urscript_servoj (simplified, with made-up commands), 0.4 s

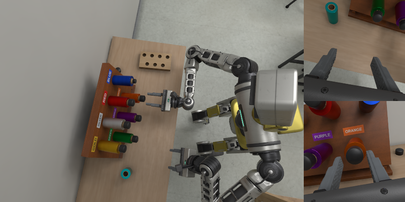R joints 41 40 -73 123 -33 -91 82, 499 -180 172, 96 -26 -12, -26 -97 5, 44. L joints 64 37 -39 130 60 -111 54, 429 137 285, 57 -16 -81, -23 -97 3, 64. Torso joints 408. Base. Camera 511 85 1228, -2 -23 -97, -99 12 0
right: servoj([0.7129, 0.7027, -1.2688, 2.1484, -0.5724, -1.5885, 1.4329])
right: rq_move(152)
left: servoj([1.1214, 0.6387, -0.6754, 2.2764, 1.0409, -1.9451, 0.9502])
left: rq_move(106)
set_torso([0.408])
set_base([0.000, 0.000, 0.0000])

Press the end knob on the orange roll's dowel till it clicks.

right: servoj([0.7654, 0.6919, -1.1740, 2.1919, -0.2831, -1.6466, 1.3386])
right: rq_move(254)
left: servoj([1.1207, 0.6390, -0.6762, 2.2771, 1.0400, -1.9446, 0.9505])
